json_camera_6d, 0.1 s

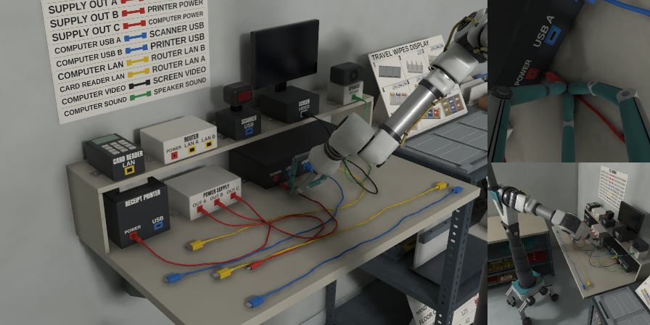R 139 73 1634, -42 50 76, 52 82 -25, 2, tips 0 -11 200, 5 3 199, -6 2 199. Base. Camera 1621, -1 -91 -42
{"arm": {"position": [0.139, 0.073, 1.634], "rotation": [0.746, -0.287, 0.601, 0.515, 0.820, -0.249], "gripper": 0.002, "thumb": [0.000, -0.011, 0.200], "index": [0.005, 0.003, 0.199], "middle": [-0.006, 0.002, 0.199]}, "base": [0.000, 0.000, 0.000]}

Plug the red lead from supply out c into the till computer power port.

{"arm": {"position": [0.149, 0.081, 1.617], "rotation": [0.746, -0.287, 0.601, 0.516, 0.819, -0.250], "gripper": 0.004, "thumb": [0.000, -0.010, 0.199], "index": [0.004, 0.008, 0.199], "middle": [-0.006, 0.004, 0.200]}, "base": [0.000, 0.000, 0.000]}
